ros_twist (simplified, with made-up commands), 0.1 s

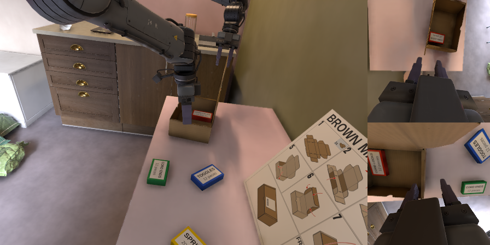R 215 -136 110, 14 3 -99, 20 -98 0, 58. L 309 183 213, -4 -47 -88, -100 4 3, 36. Base. Camera 281 -773 474, -10 85 -52, 98 17 10

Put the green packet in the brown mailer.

right_twist: {linear: {x: -0.035, y: -0.144, z: -0.012}, angular: {x: 0.01, y: -0.01, z: 0.95}}
right_gripper: {position: 0.073}
left_twist: {linear: {x: 0.000, y: 0.000, z: 0.000}, angular: {x: 0.00, y: 0.00, z: 0.00}}
left_gripper: {position: 0.036}
cmd_vel: {linear: {x: 0.000, y: 0.000}, angular: {z: 0.00}}
